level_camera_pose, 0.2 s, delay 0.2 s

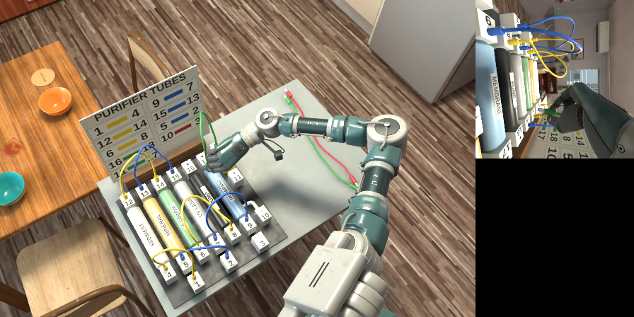R -91 1131 636, -75 65 14, -39 -26 -89, 0, tips 16 37 124, 18 58 126, 7 45 63, -10 43 56, -22 42 50. Base. Camera 2092, 0 87 50, 100 1 0
R477783409425565514461474411000t500500500i500500500m500500500r500500500l500500500 B500500500

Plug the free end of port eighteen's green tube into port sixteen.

R460792422421554529456482412000t503525489i502475488m500500501
